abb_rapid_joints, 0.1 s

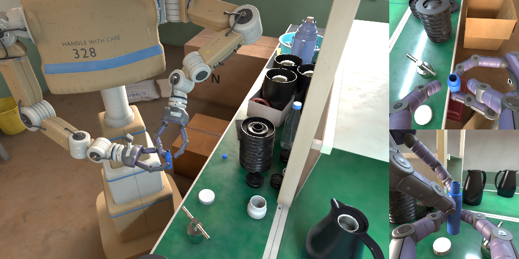R joints 7 3 -41 78 -17 8 94, 397 96 211, 55 84 -5, 84 -55 0, 13, tips 0 -15 145, 0 15 146. L joints 91 34 -127 126 -17 -47 -158, 393 107 243, 54 -43 -73, -63 -78 -2, 36, tips 0 27 146, 0 -26 146. Torso joints 619. Camera 1020 -46 861, -72 28 -63, 38 93 -2
T_ROB_R: MoveAbsJ [7.0,3.1,-40.7,77.8,-16.8,7.8,93.7], vmax, fine, tool0;
T_ROB_R: g_MoveTo 12.7;
T_ROB_R: Set_thumb [0.0,-14.7,145.4];
T_ROB_R: Set_index [0.0,14.6,145.6];
T_ROB_L: MoveAbsJ [91.1,33.9,-126.7,126.3,-17.0,-47.0,-157.5], vmax, fine, tool0;
T_ROB_L: g_MoveTo 36.0;
T_ROB_L: Set_thumb [0.0,26.8,145.8];
T_ROB_L: Set_index [0.0,-25.8,146.4];
Set_torso [619.5];

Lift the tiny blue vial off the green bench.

T_ROB_R: g_MoveTo 0.1;
T_ROB_R: Set_thumb [0.0,5.1,136.0];
T_ROB_R: Set_index [0.0,-14.3,130.4];
T_ROB_L: MoveAbsJ [97.8,32.9,-125.5,129.9,-28.3,-43.7,-143.9], vmax, fine, tool0;
T_ROB_L: Set_thumb [0.0,26.3,145.8];
T_ROB_L: Set_index [0.0,-26.8,146.3];
